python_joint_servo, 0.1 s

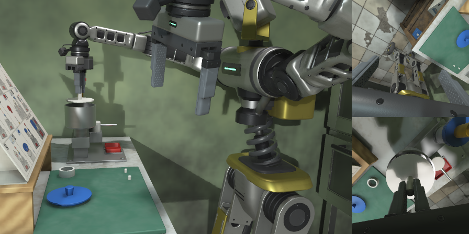R joints 109 55 -102 71 98 -97 48, 508 -402 260, 1 -1 -100, -53 -85 0, 13. L joints 146 72 -124 94 -58 104 -136, 380 375 351, 0 -25 -97, 34 -91 24, 110. Torso joints 476. Base. Camera 544 894 416, -29 -94 -19, -96 29 4
right.servo_j([1.911, 0.967, -1.776, 1.243, 1.715, -1.699, 0.829])
right.gripper.move(0.013)
left.servo_j([2.555, 1.254, -2.171, 1.632, -1.019, 1.809, -2.382])
left.gripper.move(0.110)
torso.move(0.476)
base.move(0.000, 0.000, 0.000)

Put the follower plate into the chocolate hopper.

right.servo_j([1.898, 0.974, -1.777, 1.253, 1.710, -1.685, 0.833])
right.gripper.move(0.000)
